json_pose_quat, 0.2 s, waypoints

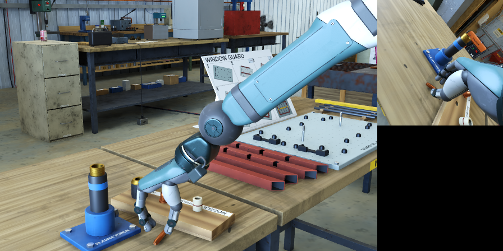R 587 162 31, 0 0 -100, 96 27 0, 24, tips 15 27 124, 21 66 126, 4 67 125. Camera 79 703 420, 61 -75 -25, -78 -63 0
{"arm": {"position": [0.587, 0.162, 0.031], "rotation": [0.001, 0.606, 0.796, 0.002], "gripper": 0.024, "thumb": [0.015, 0.027, 0.124], "index": [0.021, 0.066, 0.126], "middle": [0.004, 0.067, 0.125]}}

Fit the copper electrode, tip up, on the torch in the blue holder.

{"arm": {"position": [0.587, 0.162, 0.047], "rotation": [0.001, 0.606, 0.796, 0.001], "gripper": 0.049, "thumb": [0.015, 0.015, 0.124], "index": [0.021, 0.079, 0.126], "middle": [0.004, 0.079, 0.125]}}
